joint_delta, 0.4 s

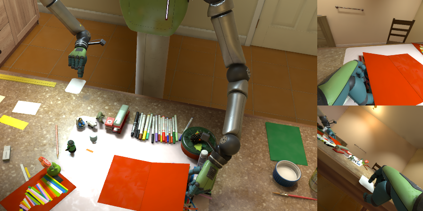R joints -34 69 -68 107 -105 -81 144, 142 -315 766, 66 12 -74, 74 11 67, 19, tips 15 23 124, 15 69 125, 6 43 74, -10 40 66, -22 39 59. L joints 24 29 -20 65 74 -43 1, 626 247 764, 2 -64 -77, -100 -5 1, 18, tips 17 -24 106, 17 -70 107, 6 -44 75, -10 -40 66, -21 -39 60. Camera 1286 199 1806, -70 -8 -71, -18 98 8

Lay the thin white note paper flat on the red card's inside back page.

R535408501329363375628490t500508500i500493500m500500501r500500500l500499500 L500500500500499500501500t501500500i500500500m500500501r500500500l501500500
